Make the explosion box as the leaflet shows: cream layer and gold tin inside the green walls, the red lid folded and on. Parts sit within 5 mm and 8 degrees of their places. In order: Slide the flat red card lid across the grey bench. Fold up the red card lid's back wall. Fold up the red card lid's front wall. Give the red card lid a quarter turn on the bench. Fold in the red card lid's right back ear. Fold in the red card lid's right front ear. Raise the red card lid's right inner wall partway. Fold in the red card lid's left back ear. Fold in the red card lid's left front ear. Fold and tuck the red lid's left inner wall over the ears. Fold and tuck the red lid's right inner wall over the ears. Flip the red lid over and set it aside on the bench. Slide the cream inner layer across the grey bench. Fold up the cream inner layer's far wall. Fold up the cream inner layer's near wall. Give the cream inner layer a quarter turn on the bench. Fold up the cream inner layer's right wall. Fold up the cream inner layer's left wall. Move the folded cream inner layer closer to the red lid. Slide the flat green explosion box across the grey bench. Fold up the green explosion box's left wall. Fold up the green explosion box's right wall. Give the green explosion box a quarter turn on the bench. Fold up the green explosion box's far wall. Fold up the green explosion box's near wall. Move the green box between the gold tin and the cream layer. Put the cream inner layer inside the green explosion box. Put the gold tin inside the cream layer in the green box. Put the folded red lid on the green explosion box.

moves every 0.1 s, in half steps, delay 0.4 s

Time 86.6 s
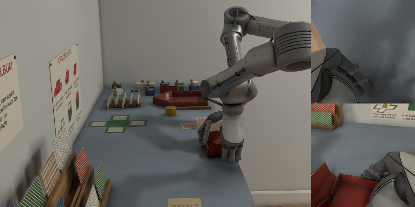C515 R551640634499583444400500501095t510497635i526608636m507608636r489609631e581545729 L551638601500585553501447585018t516466635i525433635m506432636r489433631e584542529

Rt495511501i499489502m500496500r500497500 L496498509504500501500
Rt495515501i499486502m500496500r500496501 L493500518508498500500
Rt495516500i499485501m500495500r500496501 L496500523514498499500
Rt494517500r500496501 L499500527518500500500
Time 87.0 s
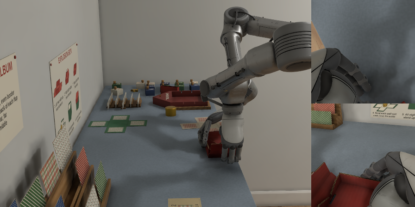C515 R551640634500583444400500501092t510497635i526604637m507607636r489606631e581545729 L551638601500585553501447585018t516466635i525433635m506432636r489433631e584542529

Rt494518500i499486501m500496500 L501498526523500502500
Rt494520500i499486501m500496500 L501498526527500501500
Rt494520500m500495500 L503498526525500501500t500501500
Rt494520500 L503498526522500500500
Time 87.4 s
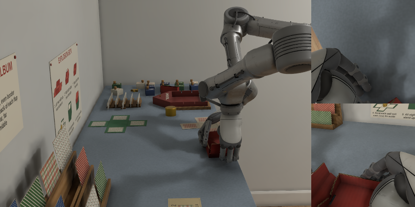C515 R551640634500583444400500501089t510497634i526602637m507604636r489604632e581545729 L550639605500581559500441581017t516466635i525433635m506432636r489433631e584545528

Rt494521500m500496500 L502498522516500499500
Rt494521500 L501502516512500500500
Rt494521500r501498500 L502504512t500503500
Rt494521500 L502506510
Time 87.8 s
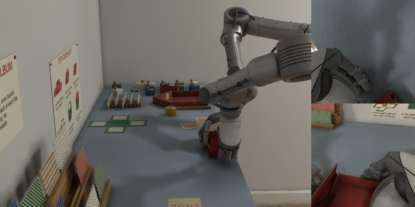C515 R551641634500583444400500501089t510497633i526601637m507603636r489604632e581545729 L550638611500570572500428570016t516464634i525433635m506432636r489433631e585550523

Rt494521501 L502504508498500500500
Rt494521501r500497500 L503504504494500501500t500503500e491494516
Rt494521501 L503502495488500500500e489484525
Rt494521501 L502502489480500500500t500501501
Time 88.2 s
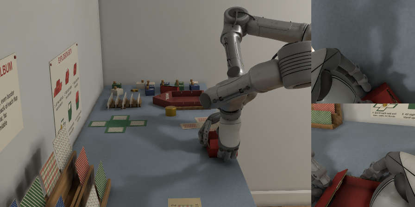C515 R551641634500583444400500501088t510497633i526601637m507603636r489604632e581545729 L550638614500564577500423564016t516465634i525433635m506432636r489433631e585552522

Rt494521501r500497500 L501504484474500501500
Rt494521501 L502506481472500502500t501496500
Rt494521501 L503506485480500500500t501494499
Rt494521501m501497501r500496500 Lt502491499
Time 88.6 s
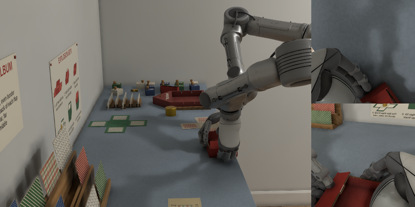C515 R551641634500583444400500501089t510497633i526601637m507603636r489603632e581545729 L550639614500568573500427568021t515469634i525433635m506432636r489433631e584549526

Rt494521501 Lt502489498
Rt494521501 Lt502487498
Rt494521501r500496501 Lt503486497
Rt494521501 Lt503485497
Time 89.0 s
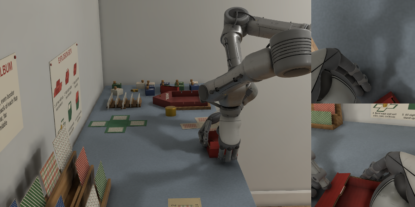C515 R551641634499583444400500501089t510497633i526601637m507603636r489603631e581546729 L550640610499578562500438578025t514474636i525433635m506432636r489433631e582546530

Rt494521501 Lt503485497
Rt494521501r500497500 Lt503485497
Rt494521501 Lt503486496
Rt494521501
